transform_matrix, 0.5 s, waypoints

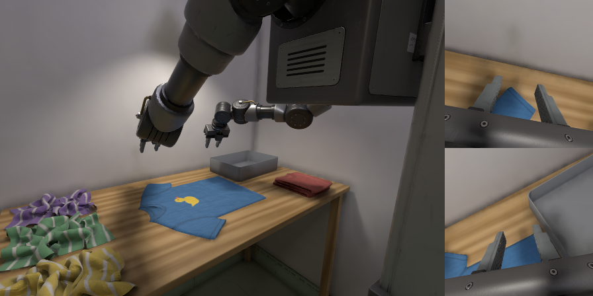R 746 -37 181, 61 -7 -79, -12 -99 0, 44. L 787 258 180, 61 9 -79, 14 -99 0, 54. Base. Camera -194 462 391, 84 -50 -21, -51 -86 2
right matrix: 0.783 -0.124 0.609 0.746 -0.099 -0.992 -0.074 -0.037 0.613 -0.003 -0.790 0.181; gripper: 0.044
left matrix: 0.778 0.141 0.612 0.787 0.110 -0.990 0.088 0.258 0.618 -0.001 -0.786 0.180; gripper: 0.054
base: 0.000 0.000 0.000

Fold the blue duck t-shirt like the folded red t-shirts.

right matrix: 0.779 -0.162 0.606 0.748 -0.129 -0.987 -0.097 -0.039 0.613 -0.002 -0.790 0.050
left matrix: 0.778 0.141 0.612 0.791 0.110 -0.990 0.088 0.257 0.618 -0.001 -0.786 0.051
